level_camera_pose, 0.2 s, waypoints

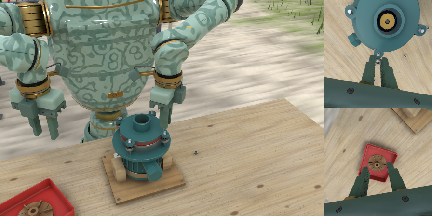R -269 480 553, -1 100 0, 97 1 -26, 36. L 27 489 621, 0 100 -1, 38 1 92, 12. Base. Camera 720, 2 58 81, 100 -4 0
R433620388499600500597501474036 L507622405500600499538501592012 B500500500

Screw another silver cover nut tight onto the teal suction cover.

L507625405500600499539501592000
